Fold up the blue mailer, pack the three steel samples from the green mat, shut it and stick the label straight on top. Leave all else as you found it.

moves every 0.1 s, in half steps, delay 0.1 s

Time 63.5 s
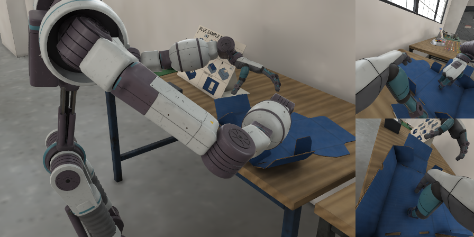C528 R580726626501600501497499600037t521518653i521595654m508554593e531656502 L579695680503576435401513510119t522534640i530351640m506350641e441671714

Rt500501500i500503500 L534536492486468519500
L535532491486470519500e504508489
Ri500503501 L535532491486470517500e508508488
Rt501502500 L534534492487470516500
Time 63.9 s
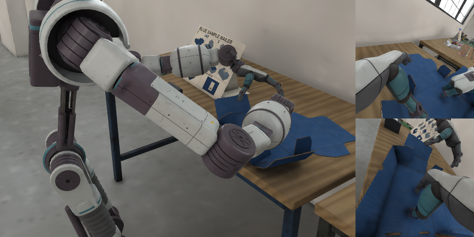C528 R580726626501600500497500600037t521518653i521596654m508554593e531656502 L585702678508569428401498487119t522534640i530351640m506350641e442674711

Ri500504501 L526550489489474516500
L517560484490478513500
Rt501502501i500504502 L511570480491482510500
L505566482495486509500
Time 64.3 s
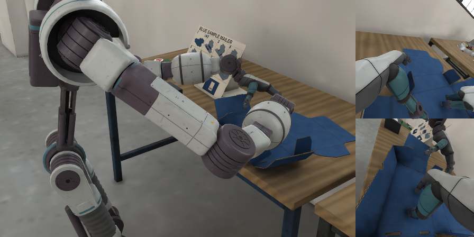C528 R580726625501600501497499600037t521518653i521596654m508554593e531656502 L589712674514564425406486470119t522534640i530351640m506350641e443677707

Rt501503501 L505540491
Ri500505501
L506502504500500500500
Ri500506501
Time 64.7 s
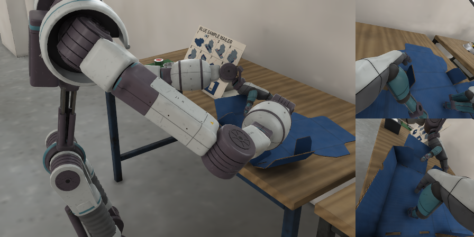C528 R580726625501600501497499600036t521519653i521596655m508554593e531656502 L589719672516564425407483466119t522534640i530351640m506350641e442681703

Ri500506500
hold
Ri500506500
L508502503
Ri500506501
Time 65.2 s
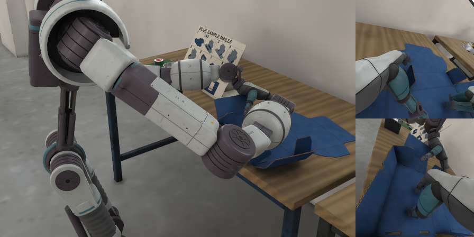C528 R580726625501600501497499600036t521519653i521596654m508554593e531656502 L589719672516563424407483466119t522534640i530351640m506350641e442681703

L505502502
hold
hold
R498546496 L490510498
